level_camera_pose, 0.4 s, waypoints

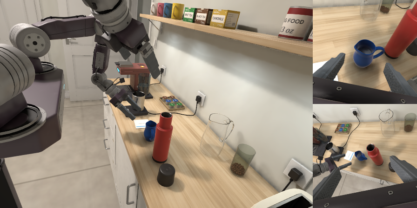R -31 133 492, 32 73 60, 75 19 -63, 110. L -58 498 828, 77 62 -17, -21 0 -98, 88. Camera 647, 5 46 89, 99 -11 0
R492533373532573560575519437110 L486625457577562483479500402088

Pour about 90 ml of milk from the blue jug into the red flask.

L492632456579559483479500402088
